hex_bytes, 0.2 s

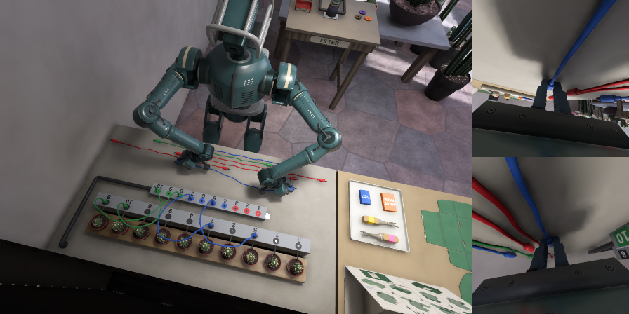R -222 1104 592, -71 69 13, -19 -1 -98, 13. L 331 1104 459, 71 71 7, -10 1 99, 14. Base. Camera 1919, 5 87 49, 100 -6 0

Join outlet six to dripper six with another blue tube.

800800800800800800FF0800800800800800800FFE800800800
